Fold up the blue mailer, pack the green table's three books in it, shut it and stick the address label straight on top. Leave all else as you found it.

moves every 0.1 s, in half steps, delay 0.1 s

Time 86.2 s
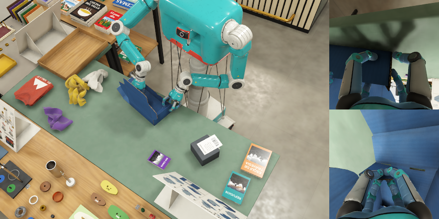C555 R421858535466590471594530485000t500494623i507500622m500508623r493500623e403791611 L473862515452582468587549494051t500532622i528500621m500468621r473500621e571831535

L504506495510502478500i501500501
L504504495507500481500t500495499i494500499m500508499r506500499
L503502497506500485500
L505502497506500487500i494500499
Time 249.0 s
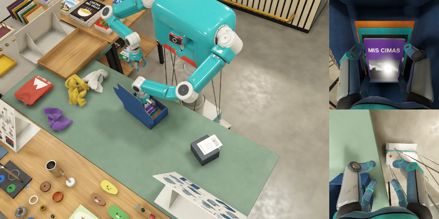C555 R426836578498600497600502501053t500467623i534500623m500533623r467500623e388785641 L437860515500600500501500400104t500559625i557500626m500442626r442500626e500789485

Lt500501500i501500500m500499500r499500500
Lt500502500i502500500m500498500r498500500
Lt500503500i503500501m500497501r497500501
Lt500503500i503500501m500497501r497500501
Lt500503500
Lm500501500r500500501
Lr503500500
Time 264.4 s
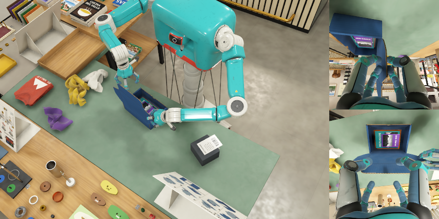C555 R425791507500600500502500400070t500458623i542500623m500542623r458500623e397750574 L452830475439569539502551414018t500516623i516500623m500485623r485500623e557784455

L501496502t500487493i481500489m500520489r520500489
Lt500486491i481500487m500523483r522500484
L504496501499498502500t500486491i480500486m500524483r523500484
L510500509493492509500m500524482r523500483
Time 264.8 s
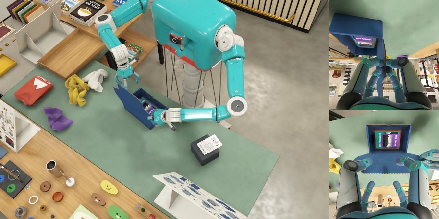C555 R425791507500600500502500400070t500458623i542500623m500542623r458500623e397750574 L452830475439569540502551414006t500510620i508500619m500491621r492500620e557784455

L518502517486486515500i479500485m500525482
L523504523484484518500t500485490i478500483m500526480r525500480
L523506523484482518500t500484489i477500482m500526479r526500479
L523508523484482518500
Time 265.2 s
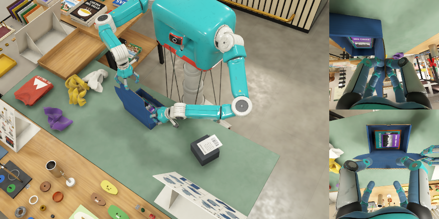C555 R425791508500600500502500400070t500458623i542500623m500542623r458500623e397750574 L455830478430565529505545411004t500509620i507500619m500492621r492500620e564785456

L521506522484484518500
L515504514489490511500
hold
hold
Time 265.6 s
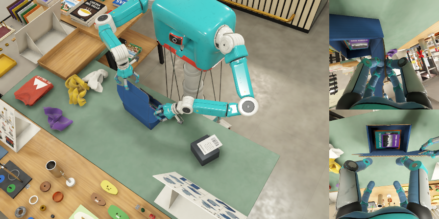C555 R425791507500600500502500400070t500458623i542500623m500542623r458500623e397750574 L459831482420558515509537407004t500509620i507500619m500492621r492500620e572793462

hold
R509528469
R516556442500498500500
R524564444
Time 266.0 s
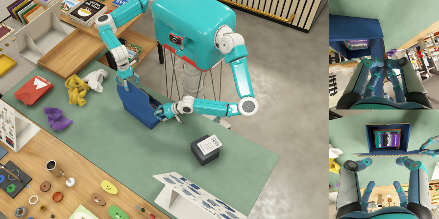C555 R425793505500600500501500400070t500458623i542500623m500542623r458500623e399751571 L459831482420559515509536407004t500509620i508500619m500492621r492500620e572793462

R528556466
R534540503
R539530532498500501500
R537530537492500508500
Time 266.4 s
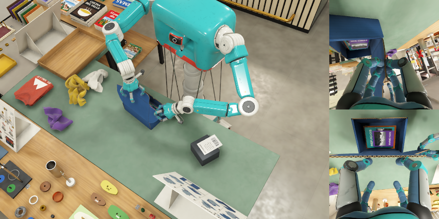C555 R431806498500600501502501400070t500458623i541500623m500542623r458500623e405757565 L459831482420558515509537407004t500509620i507500619m500492621r492500620e572793462

R530536533486498513500 L497494497499498502500
R522538525480498519500i503500501
R516540517477500525500 Lt500484489i479499484m499527478r526499479
R507542510476500527500i507500502e496512507 L497486497t500483488i479500483
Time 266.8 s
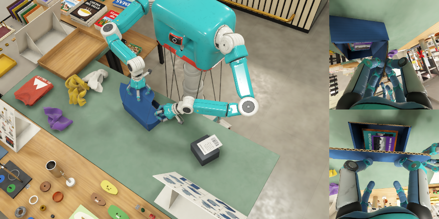C555 R437812503491599490503490401069t500459623i537500622m500542623r458500623e402761570 L459833483421559515509536407006t500510621i506500619m500491621r493500620e572793462

R498548501474498526500t500497501i508500502
R481554486477500525500t500495501i510500503
R471556477482500520500t500494502i511500503
R485534494496502505500t500492502i511500503
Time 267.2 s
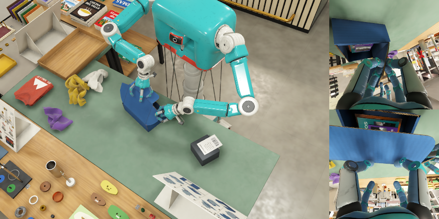C555 R437816503475593473507473404066t500463621i537500621m500542623r458500623e401763571 L460834482421560514509534406006t500511621i506500619m500491621r493500620e572794462

R501496502502502499500t500493503i511500505m500498500r502500500 L498500499500500500500
R504488501t500500501i518500506
Rt500503500i513500503
R499502498499500502500t500504499
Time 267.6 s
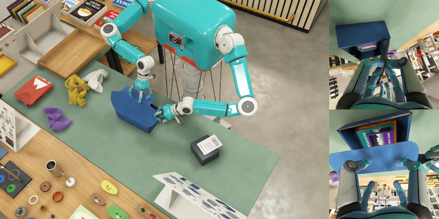C555 R437817502474592471507472404071t500456624i541500624m500541623r459500623e401763571 L459833481420559513509533406005t500509620i506500619m500491621r493500620e572794462

R499502498 Li478500482
Ri507500500
Ri506500500
R498500501502496499500t500498500i507500500m500502500r499500500
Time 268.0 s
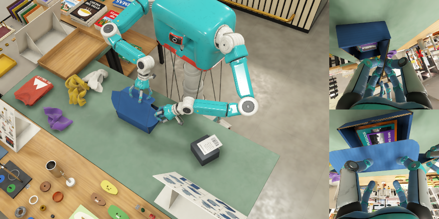C555 R437817502474592471508472404067t500460623i543500624m500540623r460500623e401763571 L459833481420559513509533406005t500509620i506500619m500491621r493500620e572794462

R492492506510486494500
R484478506517480490500i505500500 L502504499501496498500
R479458494518482488500 L501504496495486505500
R475440477515486490500i499500499 L499500489494478507500
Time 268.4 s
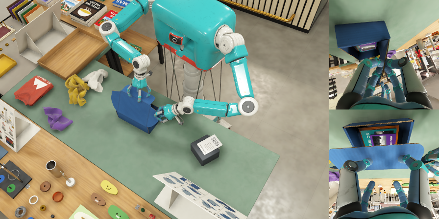C555 R434814503482596476516479404070t500458623i549500624m500541623r459500623e399761572 L459833481419558511511532406005t500509620i506500619m500491621r493500620e573795463

R470428458512494493500i496500499 L495496482504480499500
R462428444510498494500i494500499 L489494474515486490500
R454438435507500496500i495500499 L486492469523492484500
R455454444505500497500i496500500 L486494469527498478500
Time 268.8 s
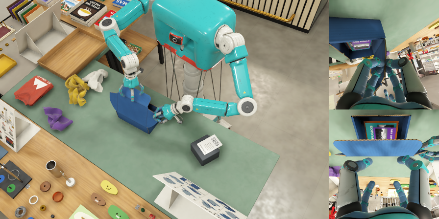C555 R427800493489598484520487403070t500458623i545500623m500542623r459500623e402753568 L456831477419559505522538410005t500510620i507500619m500492621r492500620e572799466

R475478470 L486496469529498479500
R494492492 L488496476526498482500
L496500486
L500502494504500495500
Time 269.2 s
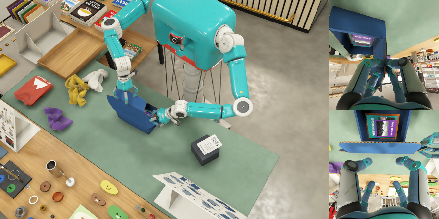C555 R423796487490599486520488403070t500458623i542500623m500542623r459500623e406749564 L453830473428567517528551419005t500510620i507500619m500492621r492500620e564791459

hold
R500498500
hold
hold
hold
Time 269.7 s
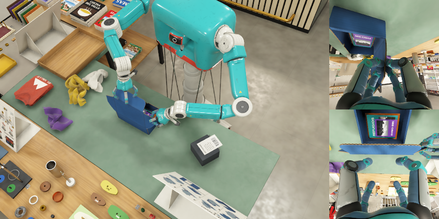C555 R423796487490598486520488403070t500458623i542500623m500542623r459500623e406749564 L453830472428567518528551419005t500510620i506500619m500492621r492500620e564790458

hold
R502498499
Lt500485490m500526479r526499478
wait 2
R511530499503502497500
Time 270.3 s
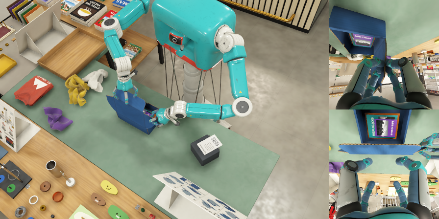C555 R423796487490598486520488403070t500458623i542500623m500542623r459500623e407749564 L453830472428567518528551419005t500510620i506500619m500492621r492500620e564790458

R521560500505502495500 Li477499481r526499478
R521560506502500499500
R517542515497500503500e488518513
R511540520490500506500 Li477499481r527499477
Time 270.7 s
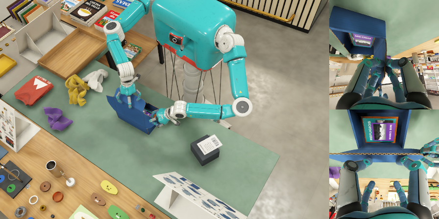C555 R426805487491599488519490402070t500458623i542500623m500542623r459500623e408755563 L453830472428567518528551419005t500510620i506500619m500492621r492500620e564790458

R508542515485500510500
R504546507479500515500i501500500
R501544504477500516500
R499528502484500512500
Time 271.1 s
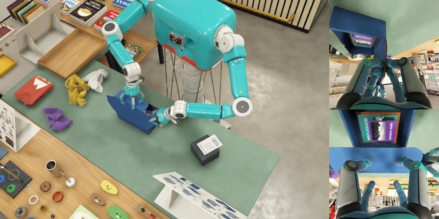C555 R428814490485596477520480404070t500458623i540500623m500542623r459500623e404759567 L453830473428567518528551419005t500510620i506500619m500491621r493500620e564790458

Ri503500501
R498504499
Ri504500501
R498504499499500502500
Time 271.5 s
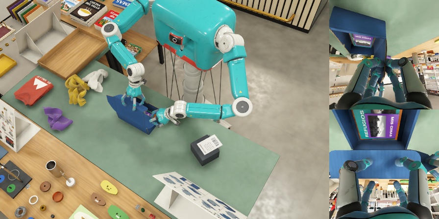C555 R428817490480593470521474406070t500458623i539500622m500542623r459500623e403761569 L453830472428567518528551419005t500510620i506500619m500492621r493500620e564790458

R496516493495500505500i505500501
R492526485489500509500
R488528478489500509500i505500502
R488518478492502508500
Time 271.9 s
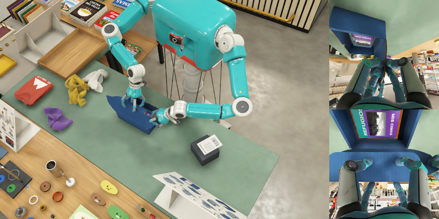C555 R427820489478592466522471407070t500458623i542500623m500542623r459500623e403763569 L453830472428567517528551419005t500510620i506500619m500492621r492500620e564790458

R500488500504502499500
R513456520518502488500i499500500
R511430520528502483500i497500500
R506424508528500481500i496500500
